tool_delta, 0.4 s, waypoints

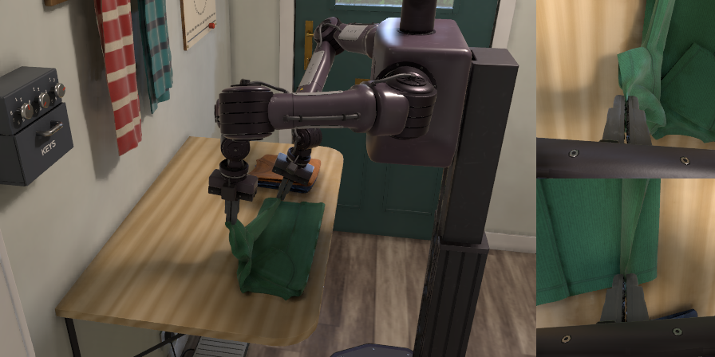R 38 825 1437, -34 94 7, -92 -34 17, 2. L -94 738 1166, -7 100 1, 97 8 -24, 2. Base. Camera 861, 0 47 88, 100 0 0

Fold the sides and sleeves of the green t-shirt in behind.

R500500500500500500499 L500497501500500501499 B500500500
